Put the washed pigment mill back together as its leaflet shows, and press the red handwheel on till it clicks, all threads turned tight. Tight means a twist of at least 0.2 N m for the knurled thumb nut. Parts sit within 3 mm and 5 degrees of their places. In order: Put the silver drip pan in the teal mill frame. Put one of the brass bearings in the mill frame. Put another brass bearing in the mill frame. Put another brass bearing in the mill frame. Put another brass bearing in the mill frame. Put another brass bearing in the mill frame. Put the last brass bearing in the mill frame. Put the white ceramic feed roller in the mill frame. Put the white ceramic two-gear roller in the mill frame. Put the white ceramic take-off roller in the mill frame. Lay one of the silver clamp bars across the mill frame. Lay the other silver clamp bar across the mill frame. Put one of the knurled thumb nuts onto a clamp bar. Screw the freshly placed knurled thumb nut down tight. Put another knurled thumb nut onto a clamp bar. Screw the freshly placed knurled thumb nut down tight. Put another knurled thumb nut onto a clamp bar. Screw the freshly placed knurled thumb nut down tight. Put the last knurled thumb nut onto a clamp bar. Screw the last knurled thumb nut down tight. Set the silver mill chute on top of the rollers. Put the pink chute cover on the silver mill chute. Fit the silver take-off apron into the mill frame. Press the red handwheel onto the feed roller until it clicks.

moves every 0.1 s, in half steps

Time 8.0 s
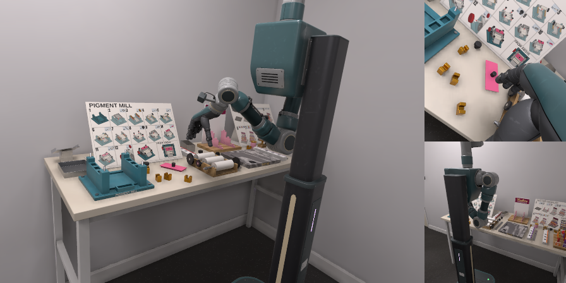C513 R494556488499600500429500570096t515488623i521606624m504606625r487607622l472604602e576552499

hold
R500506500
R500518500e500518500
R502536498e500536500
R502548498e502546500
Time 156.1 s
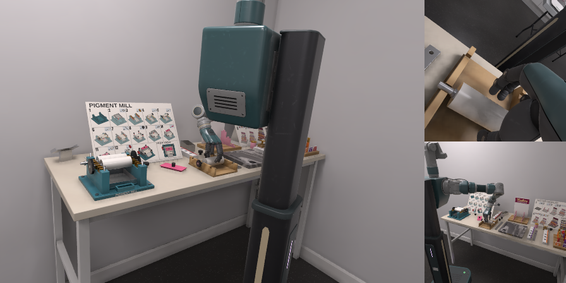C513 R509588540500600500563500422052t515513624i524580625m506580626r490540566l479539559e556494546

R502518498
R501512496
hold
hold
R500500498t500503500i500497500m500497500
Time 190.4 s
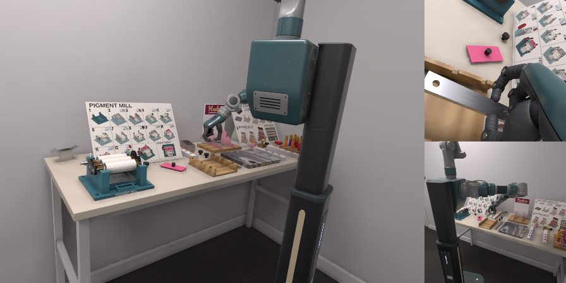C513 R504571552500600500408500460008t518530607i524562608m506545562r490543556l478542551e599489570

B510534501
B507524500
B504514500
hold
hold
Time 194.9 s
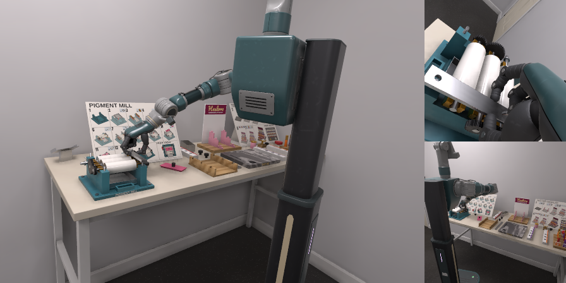C513 R432575486484599497417485446009t521530607i525562608m506545562r490543556l478542551e518501549

R501510496
R501510496
hold
R502504498
hold
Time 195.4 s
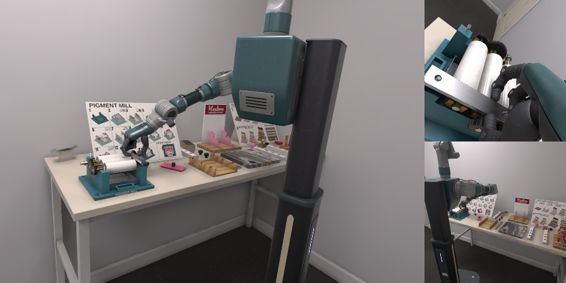C513 R431576486484599497417485446009t521530607i525562608m506545562r490543556l478542551e518502549

hold
Rt502507497i497490495
Rt501500500i500499500
R502504498t500499500i500501500
Rt500498500i501502500
R502504498502500500500t500497500i501503501
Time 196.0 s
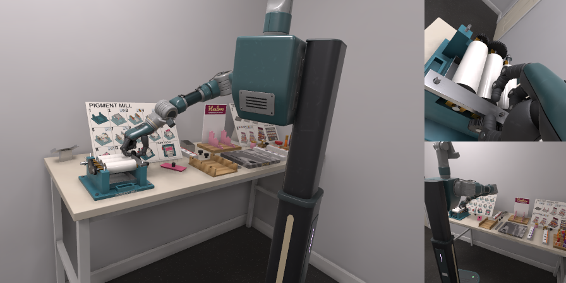C513 R431576486484599497417485446009t521529607i524561608m506545562r490543556l478542551e517502549

Rt500496501i501505501m500500501
Rt498492501i497510501m500499505r500499502l500499501
Rt496492500i494511500m500498507r500498506l501498505
Rt495493500i492509500m500498508r500498504l500498504
Rt495496499i493505500m500500506r500497504l501499506
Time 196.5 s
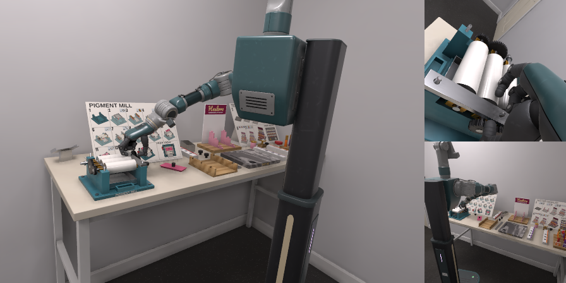C513 R431576486484599497417485446022t518521607i519573608m506543569r490541560l478540554e517502549

Rt498500500i496499500m500501505r500499506l501499505
Rt500505499i500494499m500501502r500500504
Rt502511497i502489496m500500498r500501500l500500499
Rt502515495i502486494r500500497l501500497
Rt502512497i502489496m500500497r500500497
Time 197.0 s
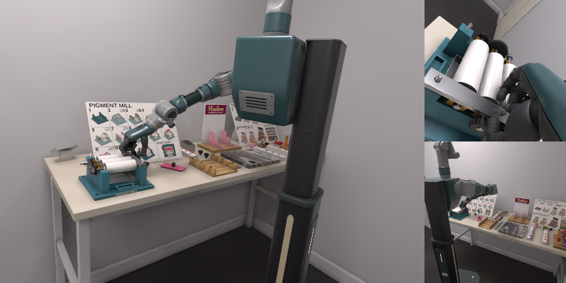C513 R432577486484599497417485446009t517530604i518564604m506544571r490540563l479539557e518503549

R502494498t500494502i499506503m500500502r500500502l500500502
R504484500m500500502l500500502
R513476506500504500500t500495503i499503504m500500504r500500504l500500503
R526474515500508498500m500500502
R546478531502514498500l500500501
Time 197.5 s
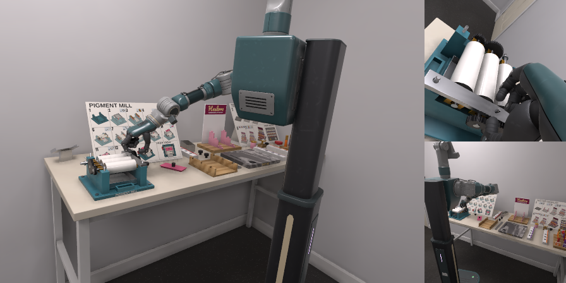C513 R434573488484599497416485448012t517528606i517566608m506543574r490540566l479539559e521501552

R564484544502520498500i500498499
R577492555500526496500t500506498i501495498m500500498r500501498l500500498e586506542
R586496562500528496500t500499500i500499500m499500500r500501500l501500500
R589498564501528494500t500504499i501495499m500500499r500500499l500500499
R591500565501528494500t500498501i500502501m500500501r500500501l500500501
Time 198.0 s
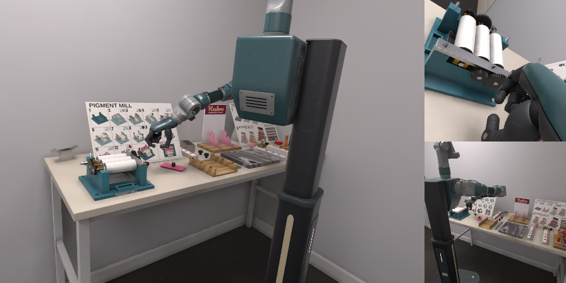C513 R452571501486599501407487465007t518531606i518562607m506543573r490541565l479539559e544503561

R591500565500528496500
R591500565500528496500e611490516
R591500565499528494500e608484509
R589500564499528494500i499501500e609480503
R591500565499528494500e612478494
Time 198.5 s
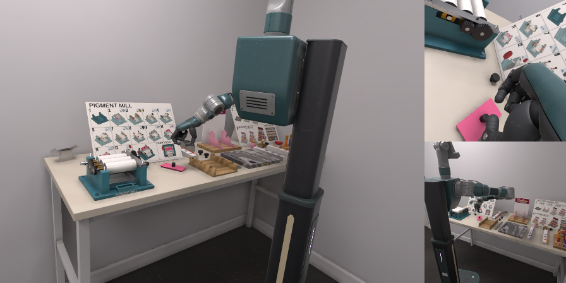C513 R478571520491600503401492493009t518530606i518564608m506543574r490541566l479539560e572501565

R591500565500528496500e609474486
R591500565500530496500
R591500565500530496500
R591498565497528494500
R591498567497528494500
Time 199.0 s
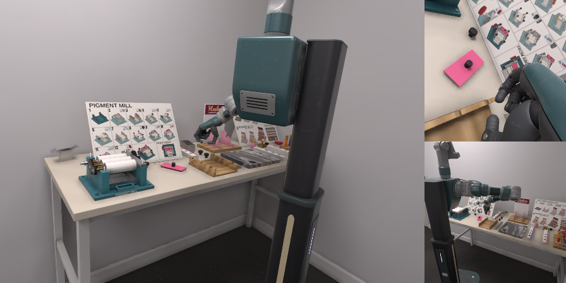C513 R502571538495600503402495519009t518530606i518564608m506543574r490541566l479539560e600494559

R591500567498528496500
R591500565498528496500
R587502564498528496500
R582508560500526496500
R571522552500522496500
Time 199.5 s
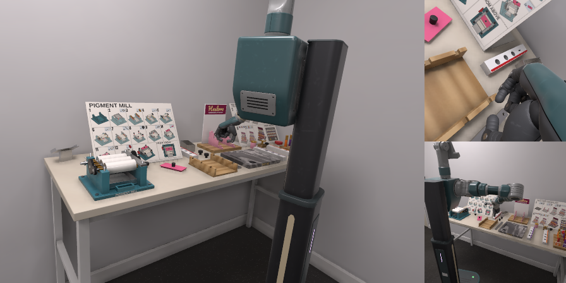C513 R525571556499600501409498542009t518530606i518564608m506543574r490541566l479539560e621486546

R555542537500516498500
R533560522500510498500
R515572510500506498500
R504570501
R502556498500500500500
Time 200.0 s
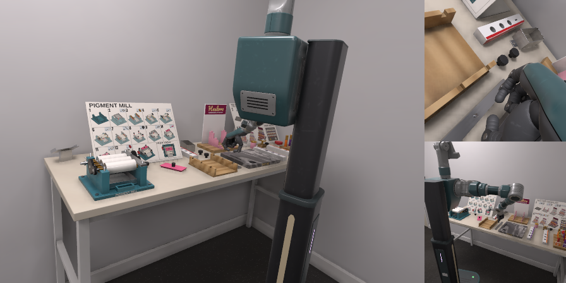C513 R533586562500600500414500551009t518530606i518564608m506543574r490541566l479539560e619487548

R501536496
hold
R500502496
hold
hold
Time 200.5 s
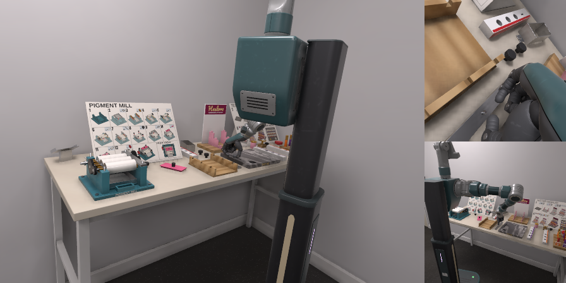C513 R533591562500600500414500550009t518530606i518564608m506543574r490541566l479539560e616489550

R496508500500502500500
R494516503
R496522500502502500500
R500522498
R502522498
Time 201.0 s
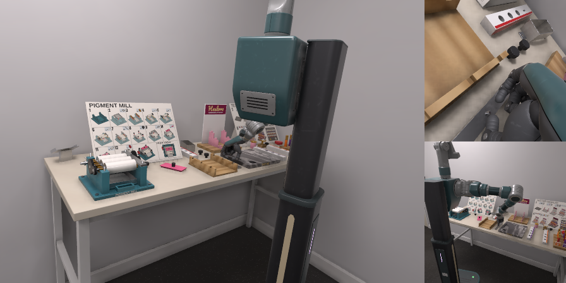C513 R532595562500600501414500551009t518530606i518564608m506543574r490541566l479539560e613491552

R502520498
R500518496
R500514498
hold
R502502498
